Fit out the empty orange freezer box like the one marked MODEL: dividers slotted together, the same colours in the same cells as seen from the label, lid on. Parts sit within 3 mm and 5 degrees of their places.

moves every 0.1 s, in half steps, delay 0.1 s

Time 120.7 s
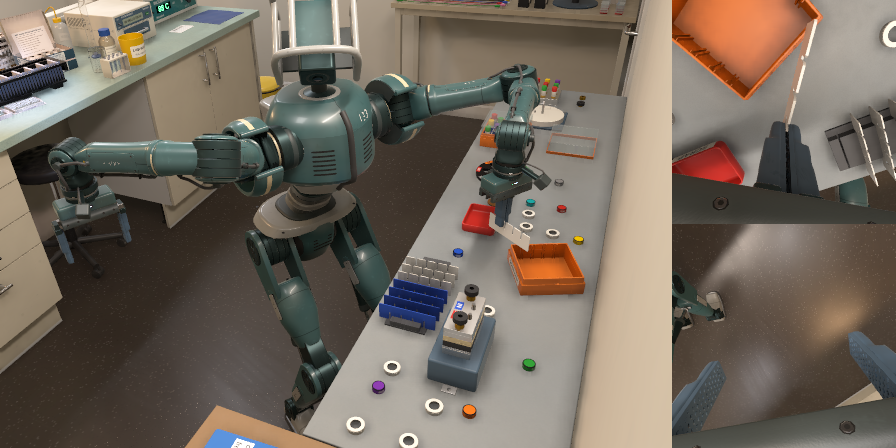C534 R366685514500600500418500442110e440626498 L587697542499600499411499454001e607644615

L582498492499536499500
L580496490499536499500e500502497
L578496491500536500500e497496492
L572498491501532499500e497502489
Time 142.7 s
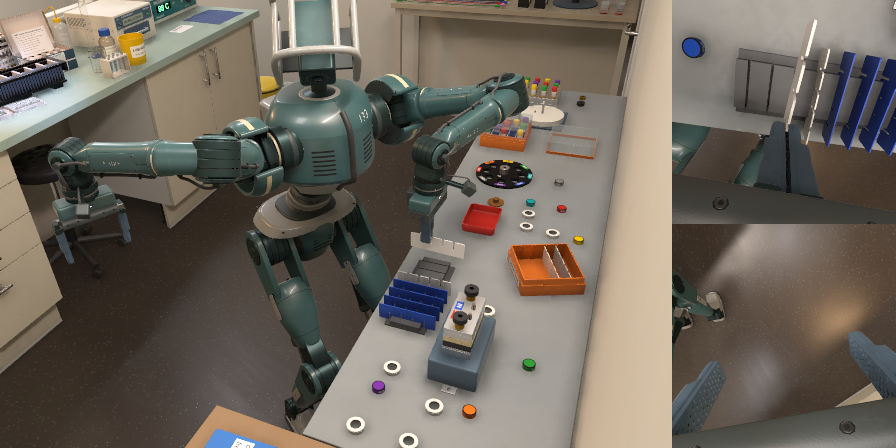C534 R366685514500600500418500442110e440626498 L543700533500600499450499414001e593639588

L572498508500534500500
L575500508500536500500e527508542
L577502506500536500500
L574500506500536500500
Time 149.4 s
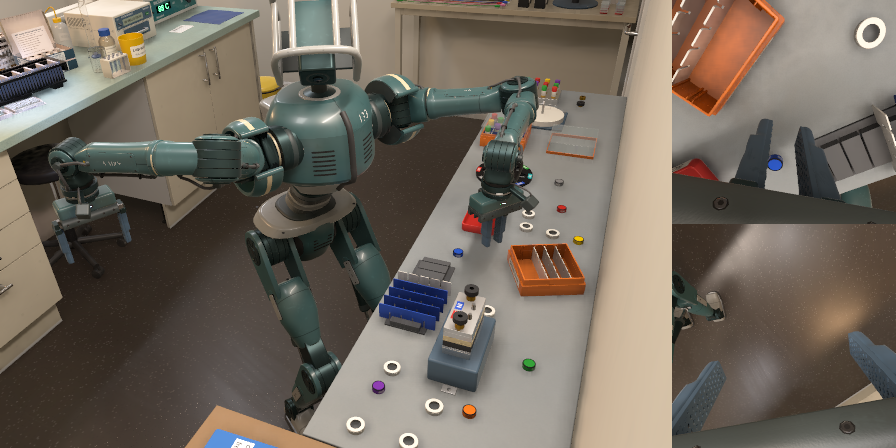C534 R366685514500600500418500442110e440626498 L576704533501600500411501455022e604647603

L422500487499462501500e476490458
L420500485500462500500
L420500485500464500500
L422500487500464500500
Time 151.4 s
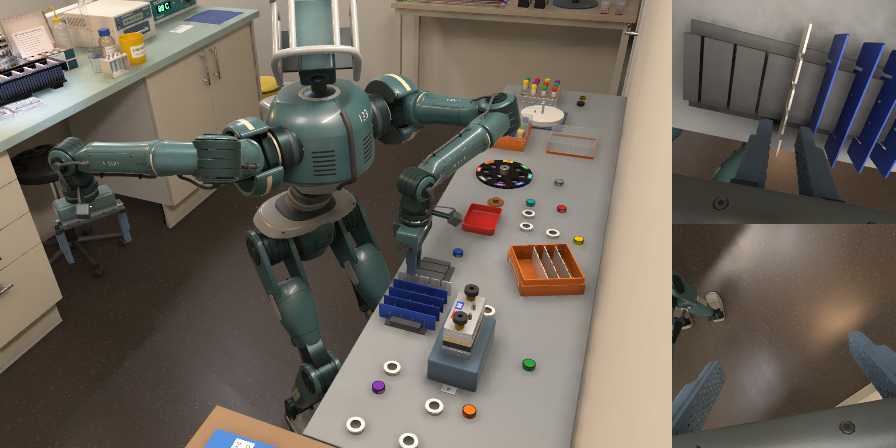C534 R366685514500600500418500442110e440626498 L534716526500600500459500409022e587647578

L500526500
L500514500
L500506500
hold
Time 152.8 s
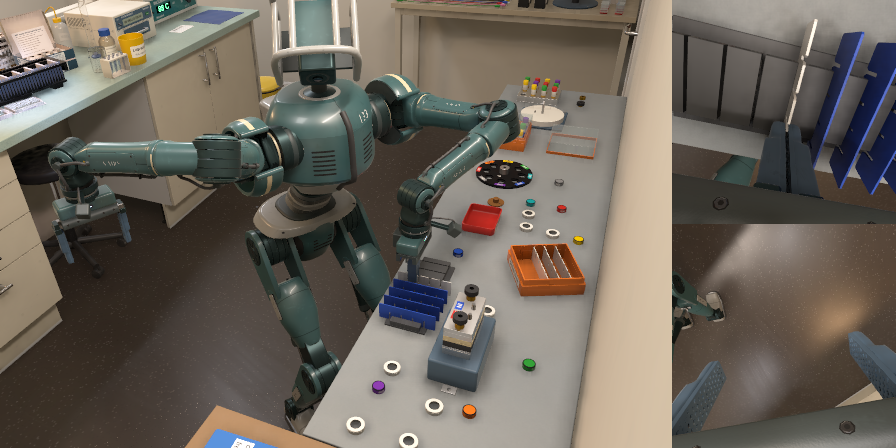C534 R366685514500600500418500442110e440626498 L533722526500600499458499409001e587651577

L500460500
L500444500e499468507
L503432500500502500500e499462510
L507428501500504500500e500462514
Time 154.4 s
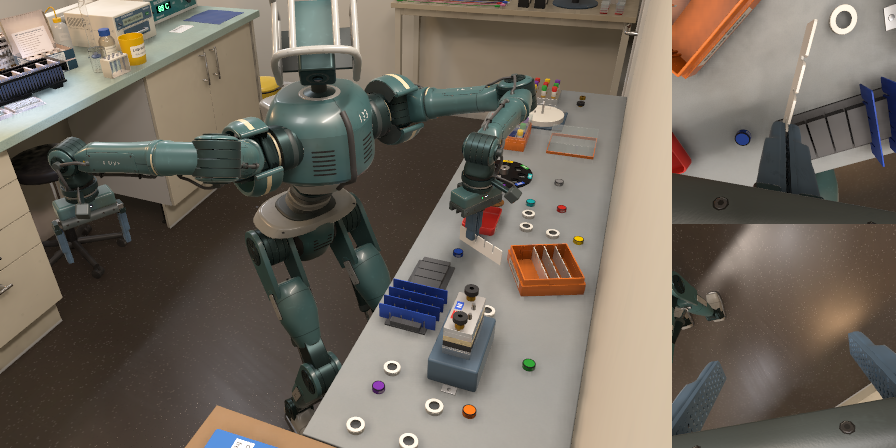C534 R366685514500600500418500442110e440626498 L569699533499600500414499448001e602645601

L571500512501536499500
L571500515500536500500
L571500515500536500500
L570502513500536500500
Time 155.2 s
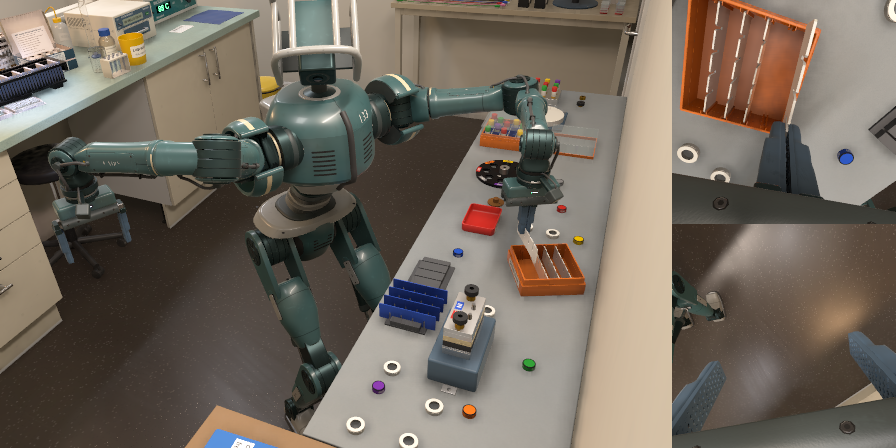C534 R366685514500600500418500442110e440626498 L598702539500600500400500497001e608650613

L510536501
L503524500
L499512501
hold
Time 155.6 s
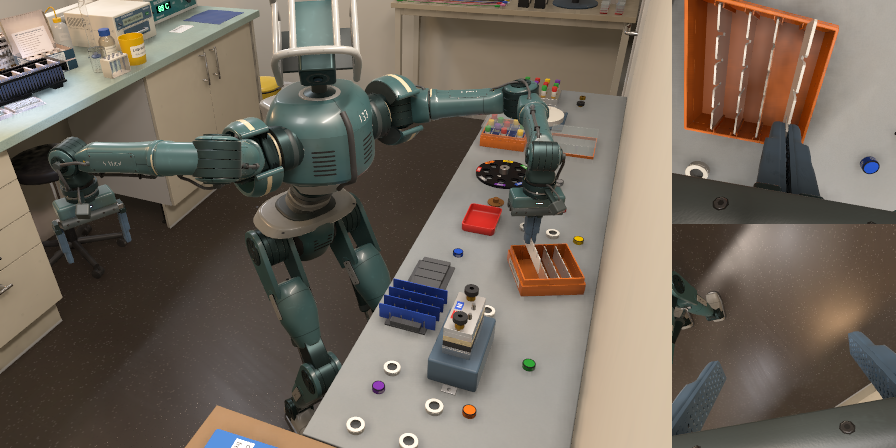C534 R366685514500600500418500442110e440626498 L601709539500600500400500502001e608653614

hold
hold
L499502499
L498506496499498499500
L498510496498498496500
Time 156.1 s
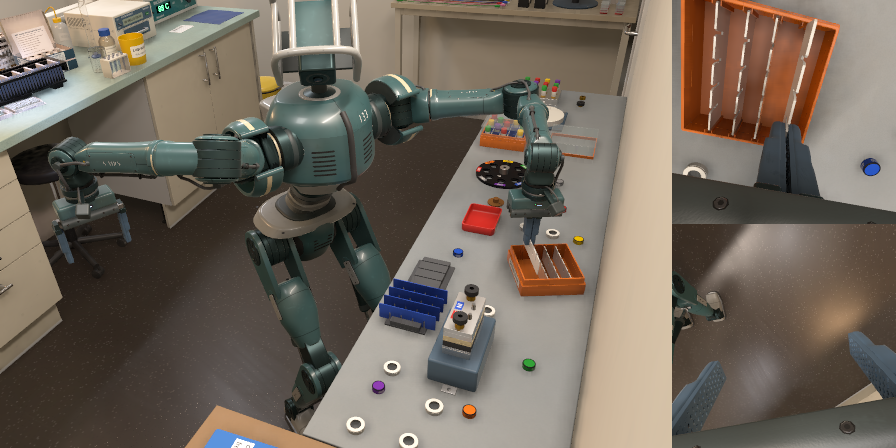C534 R366685514500600500418500442110e440626498 L601710539500600500400500502001e609653614

L499512499
L500512500
L500510500
L500510500
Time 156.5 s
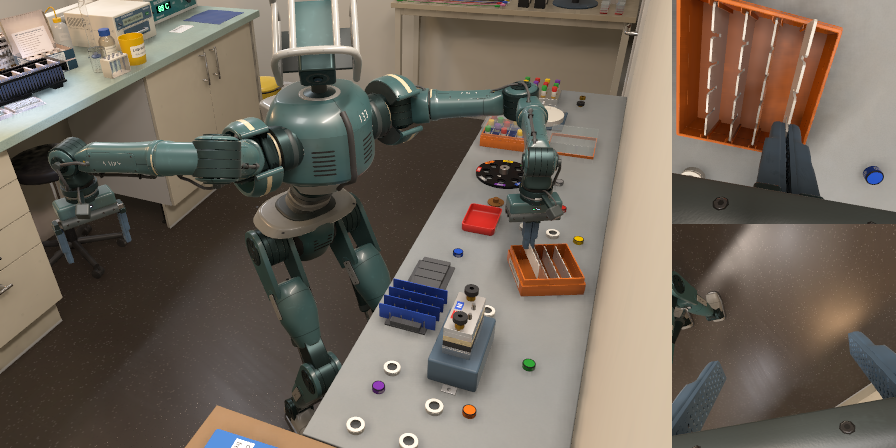C534 R366685514500600500418500442110e440626498 L601712539502600500400502501001e609654614

L500512500
L500516500
L500514500
L500510500
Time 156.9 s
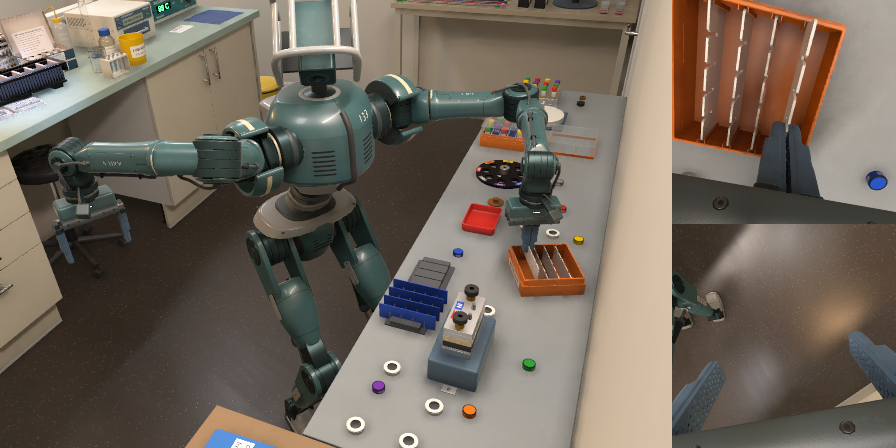C534 R366685514500600500418500442110e440626498 L601714539502600500400502501001e609655614

L500510500
L500510500
L500510500
L500510500
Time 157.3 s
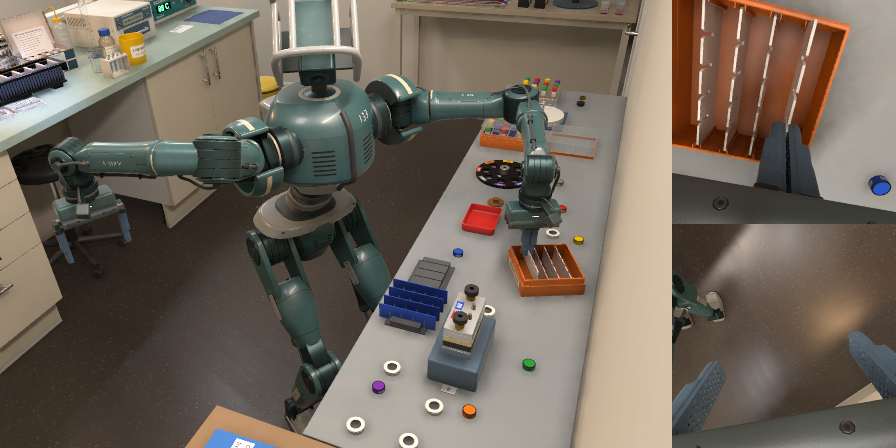C534 R366685514500600500418500442110e440626498 L601717539502600500400502501001e609656614

L500510500
L500510500
L500512500
L500512500
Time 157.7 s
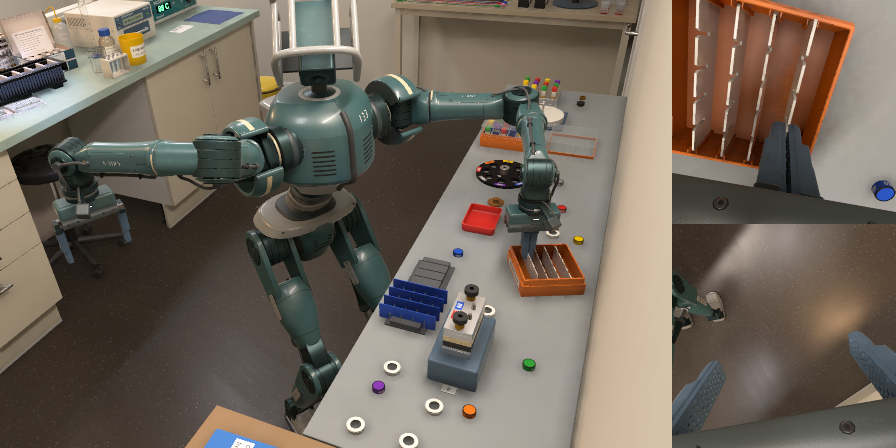C534 R366685514500600500418500442110e440626498 L601719539502600500400502501001e609657613

L500510500
L500510500
L500510500
L500508500
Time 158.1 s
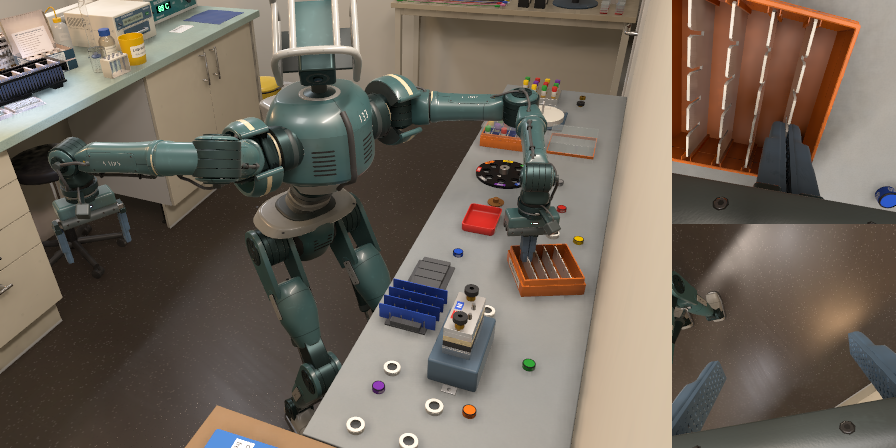C534 R366685514500600500418500442110e440626498 L601721539502600500400502501001e609658613

hold
hold
L500500500500500500513
hold
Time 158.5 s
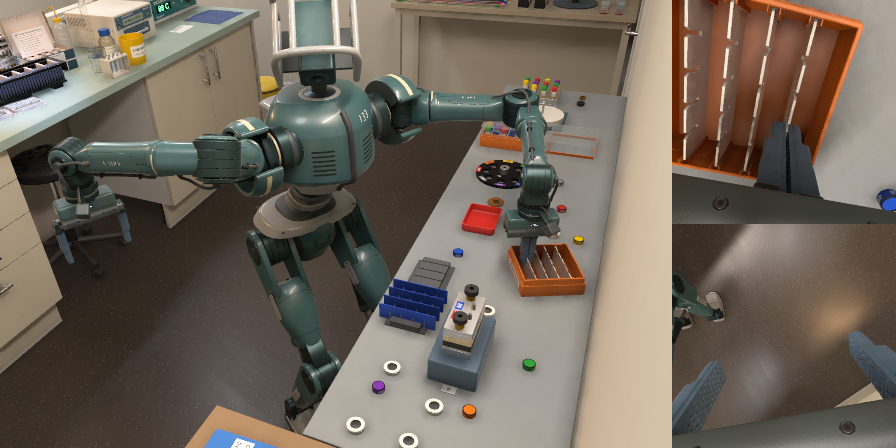C534 R366685514500600500418500442110e440626498 L601722539502600500400502501001e609659613

hold
hold
hold
L500494500
L500482500
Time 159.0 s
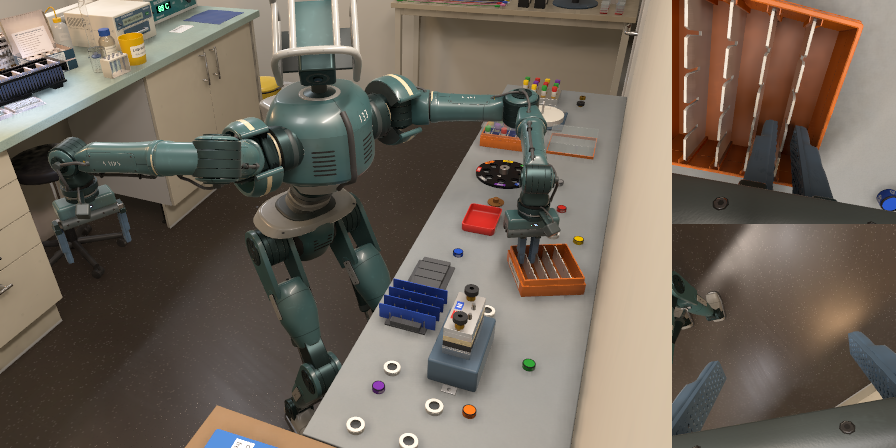C534 R366685514500600500418500442110e440626498 L601722539502600500400502501014e609659613

L500464500e499476501
L500446500e499474501
L493438499500496500500e497472500
L483442495500492500508
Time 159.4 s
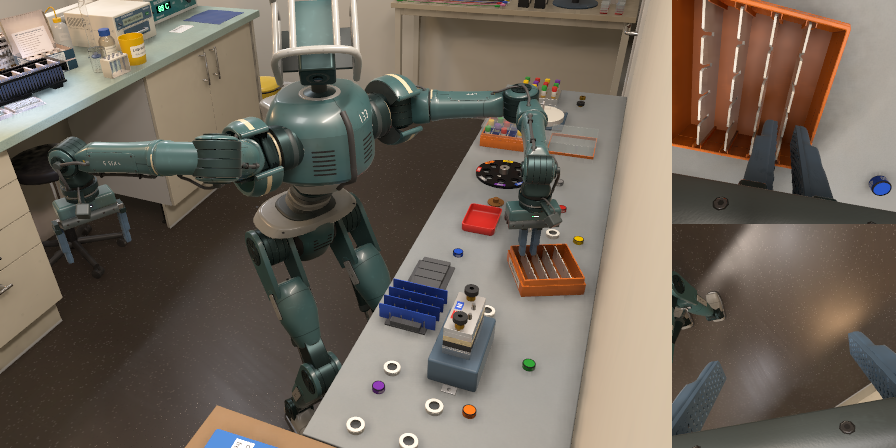C534 R366685514500600500418500442110e440626498 L601715539502600500400502501014e609655614

L466456490501484501500
L449472485501476501500
L434488482500470500500
L429496480500466500500
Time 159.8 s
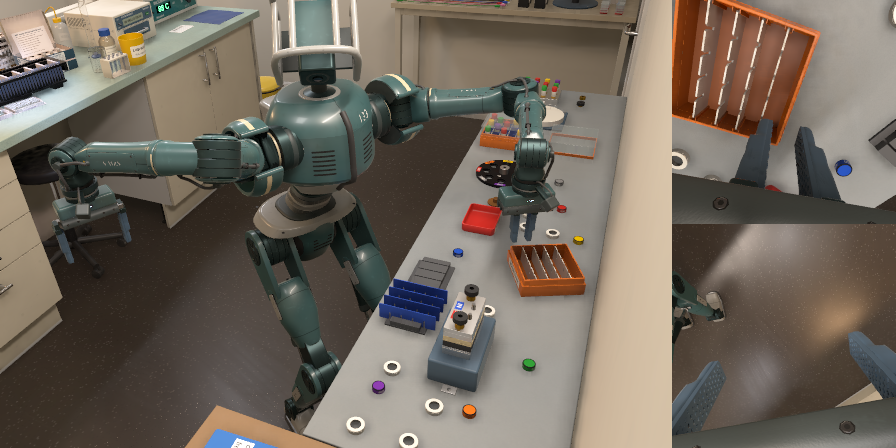C534 R366685514500600500418500442110e440626498 L594705537501600500401501489022e607650611

L424500478500464500500
L423500480500464500500
L423500480499464501500e479486458
L424500478499464501500
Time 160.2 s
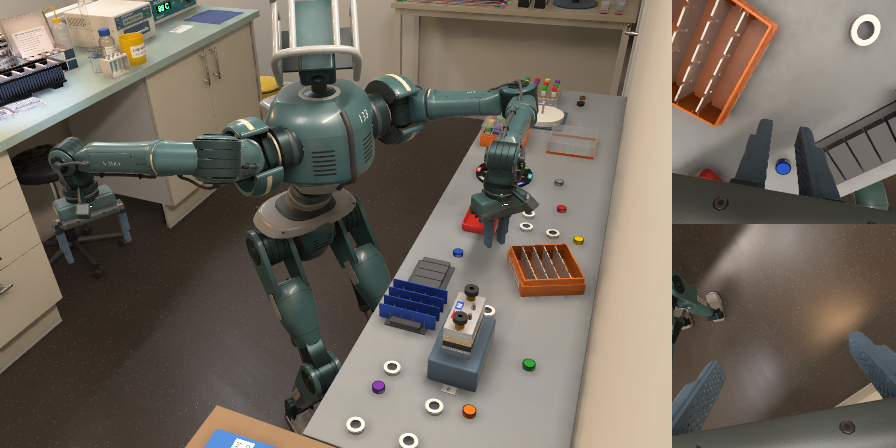C534 R366685514500600500418500442110e440626498 L577704532501600500407501464022e604649602

L426500480500464500500
L424500478500464500500
L424500478500464500500
L424500478499464501500
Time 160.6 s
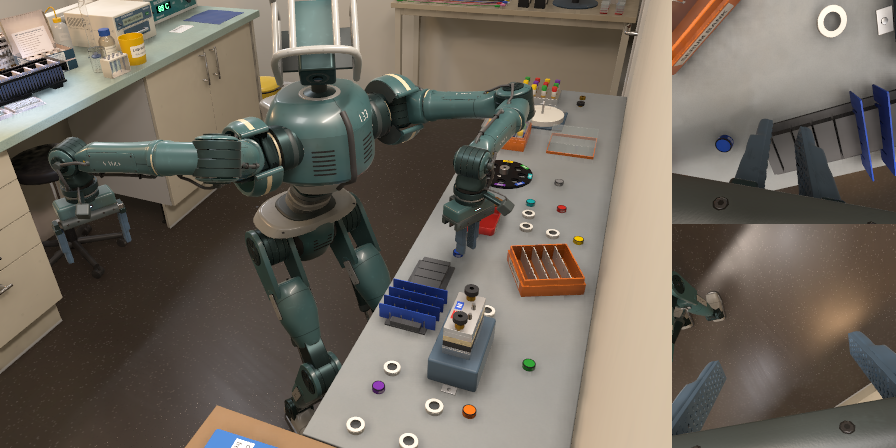C534 R366685514500600500418500442110e440626498 L561704528501600500420501440022e598647592

L426500480499464501500e463486457
L426500480501464501500
L427502478500464500500
L431506479500468500500
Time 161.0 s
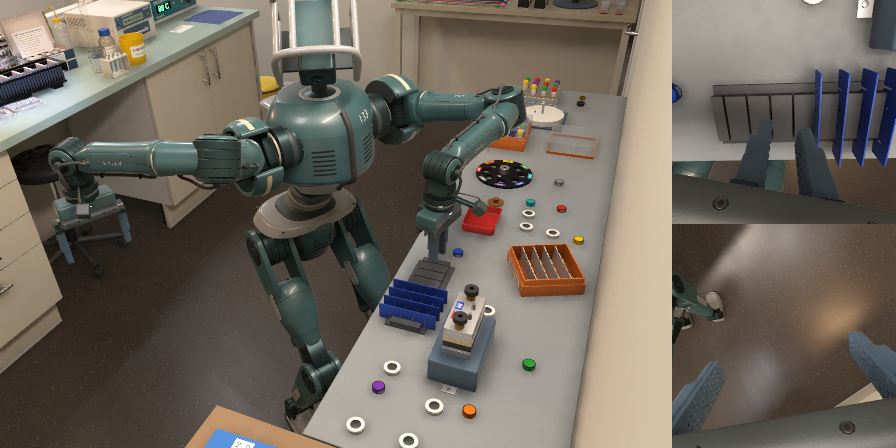C534 R366685514500600500418500442110e440626498 L544704523500600501439501420022e590645582

L446516485499474501500
L460524490499480501500
L479524494
L491520497500496500500
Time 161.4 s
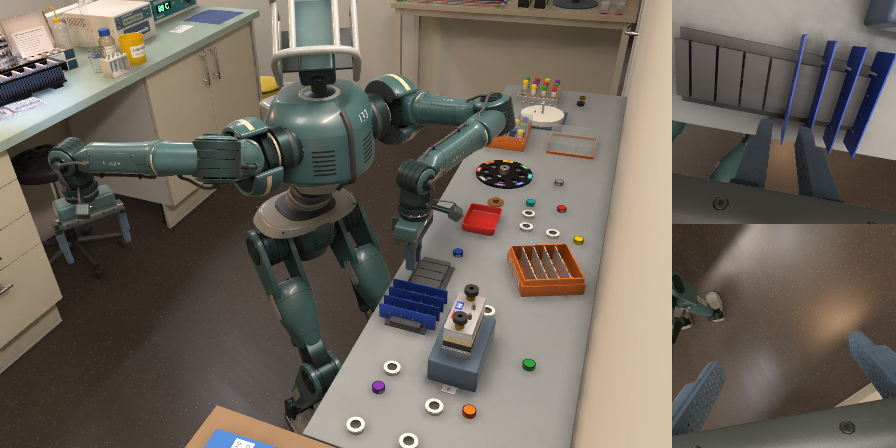C534 R366685514500600500418500442110e440626498 L531707519500600500457500410022e582646574

L500514500
hold
L500500500
hold
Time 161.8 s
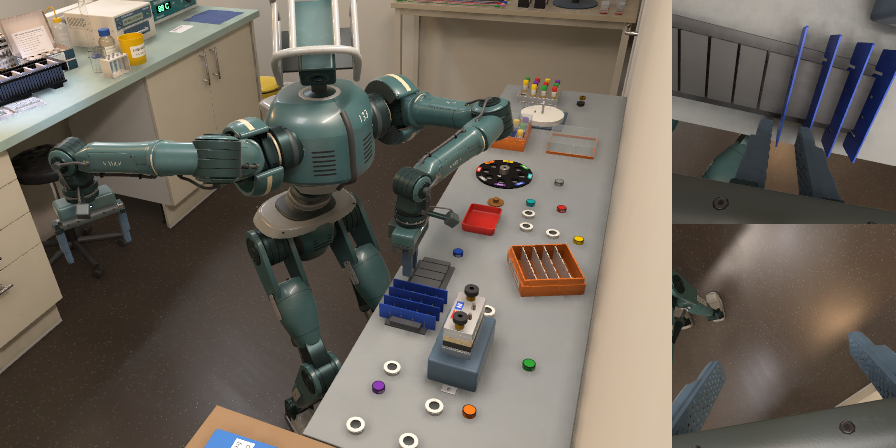C534 R366685514500600500418500442110e440626498 L530710519500600500459500409022e582647573

hold
L500504500
L500512500
L500524500
L500536500497500500500
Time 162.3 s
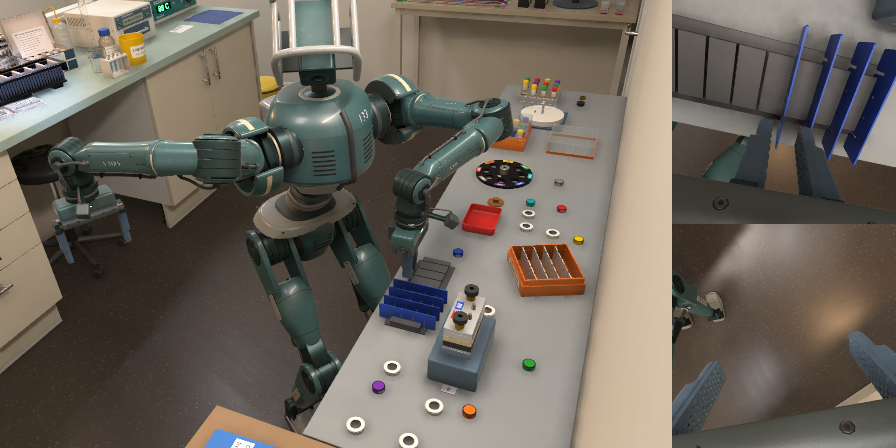C534 R366685514500600500418500442110e440626498 L530712519500600500459500409022e582648573

L499540501
L500536500e500512497
L500526500
L500516500
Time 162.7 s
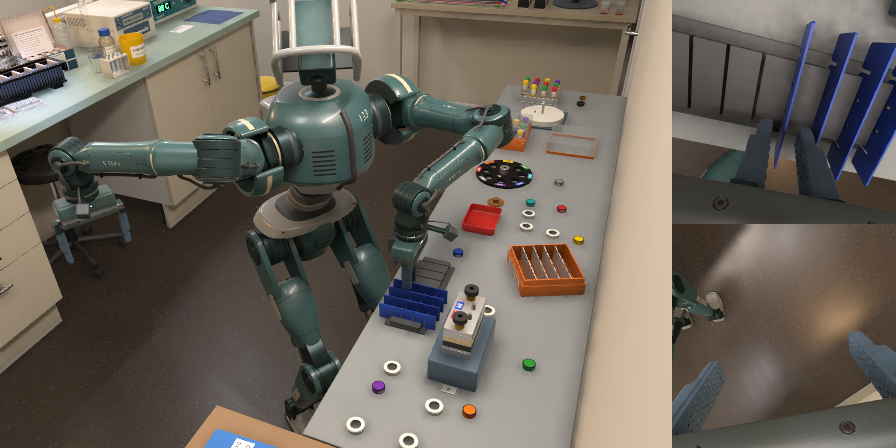C534 R366685514500600500418500442110e440626498 L530720519500600499459499409022e582651573

L500508500
hold
L500500500500500500478
hold
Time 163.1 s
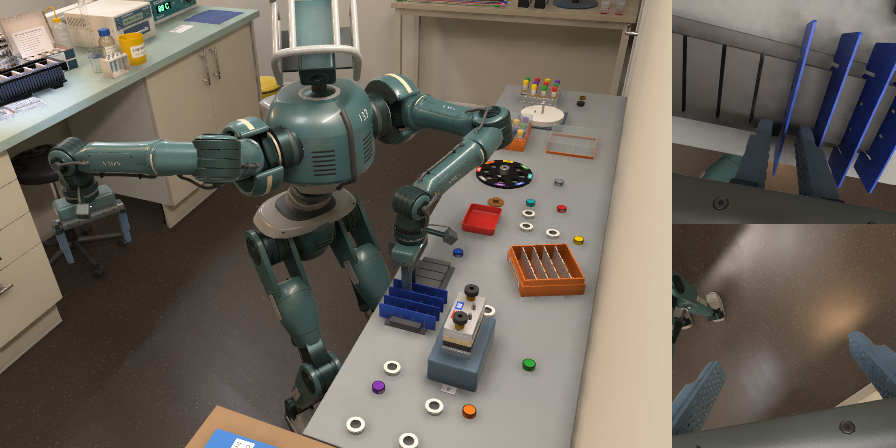C534 R366685514500600500418500442110e440626498 L530722519500600499459499409022e582652573

hold
hold
hold
L500492500
